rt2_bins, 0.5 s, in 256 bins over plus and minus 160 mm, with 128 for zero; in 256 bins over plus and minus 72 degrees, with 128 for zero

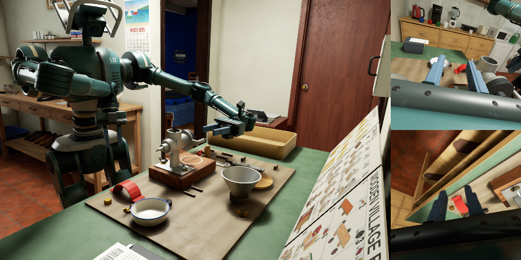R 259 -27 126, 34 -12 -93, 33 94 0, 33. L 564 177 208, -5 -100 0, -100 5 1, 40. Base. Camera 1135 -479 450, -68 69 -27, 71 71 3

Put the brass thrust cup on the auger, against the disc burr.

0 128 128 128 128 128 128 179 128 128 128 128 128 128 162 132 80 106
